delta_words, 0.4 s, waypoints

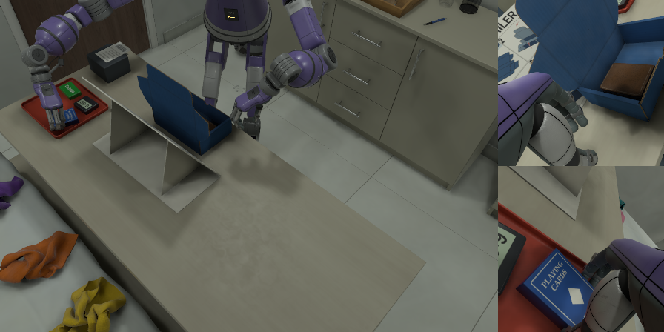R -643 1102 1101, -17 98 -13, 58 -1 -82, 61, tips 16 9 125, 21 85 125, 4 84 125, -12 83 122. L 20 984 1001, 0 100 -1, 97 0 23, 32, tips 15 -23 124, 21 -70 125, 4 -71 125, -13 -71 122. Base. Camera 1121, 2 77 64, 100 -3 0

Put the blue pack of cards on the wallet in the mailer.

R left 1 up 43 tipaway 0 close 15t500520498i500487499m500493499r500497500 L right 0 open 1t500500500i500500500m500500500r500500500 B500500500
